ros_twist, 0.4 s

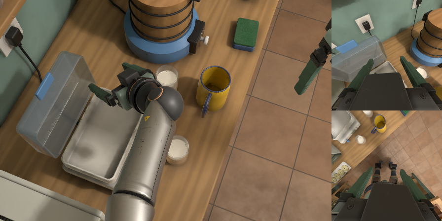R 410 13 408, 0 0 -100, 0 -100 0, 80. L 659 334 228, 75 25 -61, 27 -96 -6, 80. Camera 218 396 1001, 38 -17 -91, -40 -92 0

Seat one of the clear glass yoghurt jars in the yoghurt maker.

right_twist: {linear: {x: 0.000, y: 0.000, z: 0.000}, angular: {x: 0.00, y: 0.00, z: 0.00}}
right_gripper: {position: 0.080}
left_twist: {linear: {x: 0.019, y: -0.138, z: -0.097}, angular: {x: -0.02, y: 0.21, z: -0.70}}
left_gripper: {position: 0.080}
